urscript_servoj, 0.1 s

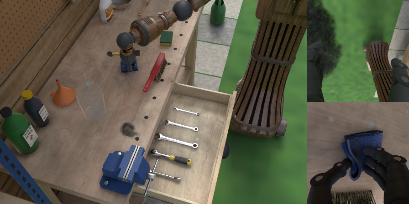R joints 38 47 49 20 -107 126, 467 -709 199, -30 -12 -95, -88 -36 32, 24, tips 0 -21 145, 23 20 147, 0 21 147, -23 20 147. L joints -10 141 120 -47 58 -68, 436 370 454, 0 0 -100, 0 -100 0, 126, tips 0 76 145, 23 -74 147, 0 -74 147, -23 -74 147. Torso joints 791. Camera 1517 -176 1350, -58 -23 -78, -32 95 -5
servoj([0.6634, 0.8196, 0.8475, 0.3551, -1.8742, 2.1952]) # right
rq_move(206) # right
set_thumb([0.000, -0.021, 0.145]) # right
set_index([0.023, 0.020, 0.147]) # right
set_middle([0.000, 0.021, 0.147]) # right
set_ring([-0.023, 0.020, 0.147]) # right
servoj([-0.1729, 2.4642, 2.1002, -0.8205, 1.0051, -1.1866]) # left
rq_move(0) # left
set_thumb([0.000, 0.076, 0.145]) # left
set_index([0.023, -0.074, 0.147]) # left
set_middle([0.000, -0.074, 0.147]) # left
set_ring([-0.023, -0.074, 0.147]) # left
set_torso([0.791])

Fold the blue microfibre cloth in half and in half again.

servoj([0.6699, 0.8188, 0.8419, 0.3546, -1.8754, 2.1920]) # right
rq_move(167) # right
set_thumb([0.000, -0.031, 0.145]) # right
set_index([0.023, 0.026, 0.147]) # right
set_middle([0.000, 0.028, 0.146]) # right
set_ring([-0.023, 0.027, 0.147]) # right
